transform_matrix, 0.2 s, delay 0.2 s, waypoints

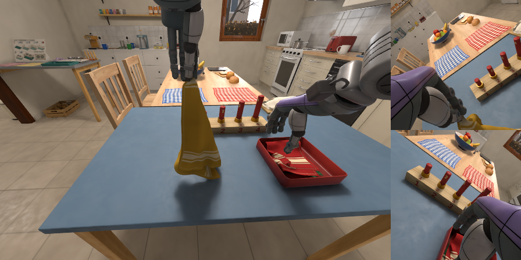R 494 -231 123, 1 0 -100, 100 0 1, 60, tips 15 9 125, 21 84 126, 4 84 126, -12 85 122. L 516 -6 277, 2 0 -100, -100 1 -2, 0, tips 13 -45 124, 24 -49 125, 4 -48 126, -13 -47 122. Base. Camera 235 -4 336, 82 -4 -57, -5 -100 0
right matrix: -0.001 1.000 0.009 0.494 1.000 0.001 0.000 -0.231 0.000 0.009 -1.000 0.123; gripper: 0.060; thumb: 0.015 0.009 0.125; index: 0.021 0.084 0.126; middle: 0.004 0.084 0.126; ring: -0.012 0.085 0.122
left matrix: -0.009 -1.000 0.017 0.516 -1.000 0.009 0.002 -0.006 -0.002 -0.017 -1.000 0.277; gripper: 0.000; thumb: 0.013 -0.045 0.124; index: 0.024 -0.049 0.125; middle: 0.004 -0.048 0.126; ring: -0.013 -0.047 0.122
base: 0.000 0.000 0.000

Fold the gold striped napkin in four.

right matrix: -0.012 1.000 0.012 0.494 1.000 0.012 -0.002 -0.231 -0.002 0.012 -1.000 0.123; index: 0.022 0.084 0.126; middle: 0.004 0.084 0.125
left matrix: -0.013 -1.000 0.020 0.549 -1.000 0.013 0.002 -0.032 -0.002 -0.020 -1.000 0.314; thumb: 0.017 -0.061 0.118; index: 0.019 -0.037 0.120; middle: 0.005 -0.041 0.123; ring: -0.013 -0.048 0.122
base: 0.001 0.000 0.000
